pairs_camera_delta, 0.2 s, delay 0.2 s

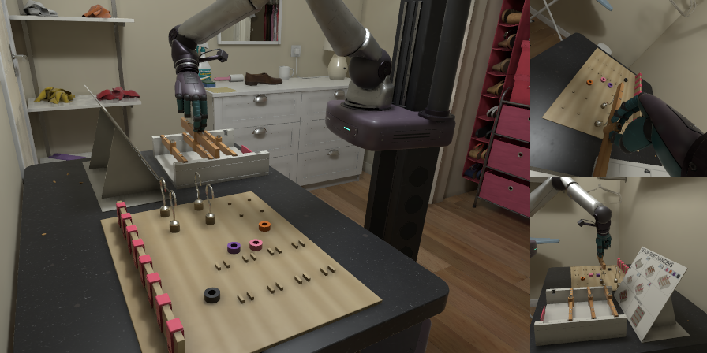R -176 -134 1025, -4 93 37, 33 36 -87, 14, tips 16 31 124, 24 59 125, 6 60 125, -9 37 62, -21 41 52. Base. Camera 1223, 3 -93 -37

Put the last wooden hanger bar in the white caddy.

position x=+35 y=-33 z=+128 rotation rx=+0.3 ry=+0.0 rz=-0.3 grip=-14 thumb thumb_x=+1 thumb_y=+10 thumb_z=-3 index index_x=-1 index_y=-5 index_z=-1 middle middle_x=+0 middle_y=-6 middle_z=-2 ring ring_x=+0 ring_y=+0 ring_z=+0 little little_x=+0 little_y=+0 little_z=+0 | base forward=+0 left=+0 turn_left=+0.0
